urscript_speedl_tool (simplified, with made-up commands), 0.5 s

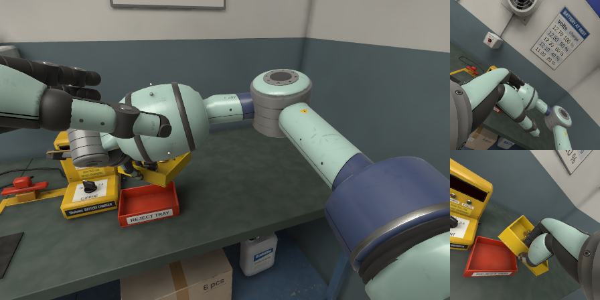R -203 333 487, 7 96 26, 13 -27 95, 0, tips 16 36 124, 22 50 125, 6 49 124, -12 47 121. L -89 59 186, 66 27 70, 71 6 -70, 96, tips 15 12 123, 21 -106 124, 4 -106 125, -13 -107 122. Camera 516, 0 48 88, 100 -1 0

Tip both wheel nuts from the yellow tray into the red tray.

right: speedl(in_tool([0.094, -0.148, -0.033, 0.42, 0.42, -0.26]), a=5)
right: rq_move(255)
right: set_thumb([0.000, 0.000, 0.000])
right: set_index([0.000, 0.000, 0.000])
right: set_middle([0.000, 0.000, 0.000])
right: set_ring([0.000, 0.000, 0.000])
left: speedl(in_tool([0.000, 0.000, 0.000, 0.00, 0.00, 0.00]), a=5)
left: rq_move(0)
left: set_thumb([0.000, 0.000, 0.000])
left: set_index([0.000, 0.000, 0.000])
left: set_middle([0.000, 0.000, 0.000])
left: set_ring([0.000, 0.000, 0.000])
